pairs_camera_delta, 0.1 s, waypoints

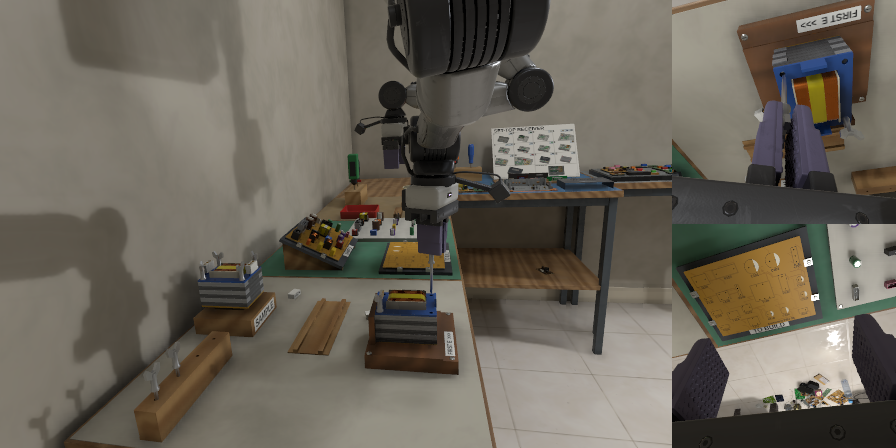R 162 -170 1118, 6 97 25, 30 -26 92, 94. L 158 35 675, 4 97 24, -58 22 -79, 7. Base. Camera 379, -7 -97 -25

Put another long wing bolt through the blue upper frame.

R: position x=+0 y=+0 z=+0 rotation rx=+0.1 ry=+0.4 rz=-0.1 | L: position x=-1 y=+2 z=+0 grip=-7 | base forward=+0 left=+0 turn_left=+0.0
